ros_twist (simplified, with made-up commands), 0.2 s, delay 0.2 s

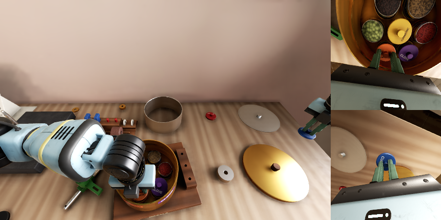R 509 -569 113, 1 -1 -100, -85 -53 0, 14. L 310 82 75, 0 0 -100, 0 -100 0, 27. Base. Head 0 44. Camera 166 0 555, 72 0 -69, 0 -100 0

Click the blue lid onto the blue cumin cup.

right_twist: {linear: {x: -0.030, y: 0.231, z: 0.032}, angular: {x: 0.02, y: -0.01, z: 0.19}}
right_gripper: {position: 0.007}
left_twist: {linear: {x: 0.011, y: 0.035, z: 0.105}, angular: {x: 0.00, y: 0.00, z: 0.00}}
left_gripper: {position: 0.027}
cmd_vel: {linear: {x: 0.000, y: 0.000}, angular: {z: 0.00}}
head: {pan: 0.00, tilt: 0.00}
